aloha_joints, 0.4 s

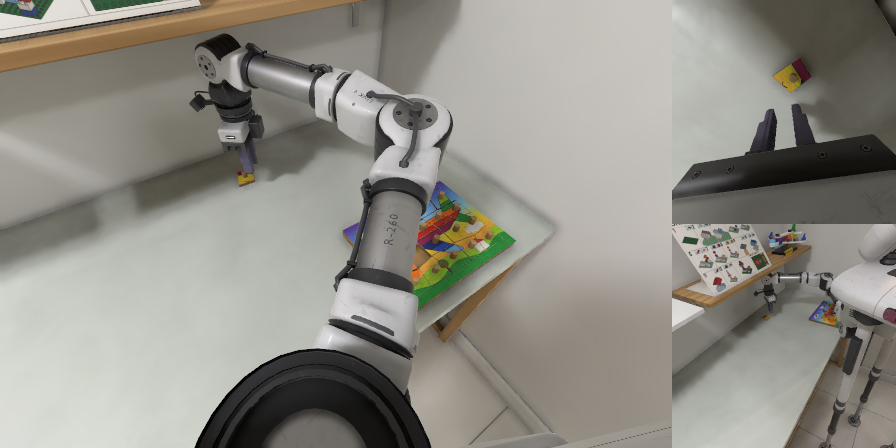R joints 34 102 -90 84 102 -92 -26, 809 84 70, -1 0 -100, 97 -24 -1, 23. Torso joints 480. Base. Camera 245 -14 506, 62 -11 -77, -18 -98 0
[0.594, 1.785, -1.570, 1.459, 1.788, -1.600, -0.457, 0.21, 0.480, 0.000, 0.000, 0.000]

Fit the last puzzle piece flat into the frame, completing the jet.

[0.480, 1.759, -1.614, 1.314, 1.764, -1.580, -0.473, 0.21, 0.481, 0.000, 0.000, 0.000]
